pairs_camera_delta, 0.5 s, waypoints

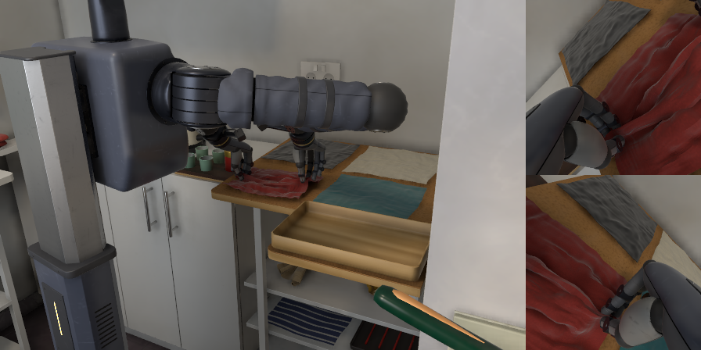R 114 3 1374, 4 92 38, 34 -37 86, 1, tips 15 33 124, 20 47 124, 5 52 124, -13 47 121, -27 49 109. L -59 3 1459, 6 91 40, -64 34 -69, 0, tips 16 -41 122, 21 -55 125, 4 -54 124, -12 -51 122, -28 -53 109. Base. Camera 1421, -3 -93 -37

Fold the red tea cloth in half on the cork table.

R: position x=+1 y=-6 z=+0 grip=-1 thumb thumb_x=+2 thumb_y=+17 thumb_z=-6 index index_x=+0 index_y=-9 index_z=-3 middle middle_x=+0 middle_y=-1 middle_z=-1 ring ring_x=+0 ring_y=+1 ring_z=+0 little little_x=+0 little_y=+0 little_z=+0 | L: position x=+0 y=-14 z=-4 rotation rx=-0.9 ry=-0.2 rz=+1.4 thumb thumb_x=+1 thumb_y=-10 thumb_z=-3 index index_x=+0 index_y=+8 index_z=-3 middle middle_x=+1 middle_y=+3 middle_z=-1 ring ring_x=+0 ring_y=+1 ring_z=+0 little little_x=+0 little_y=+1 little_z=+0 | base forward=+0 left=+0 turn_left=+0.0
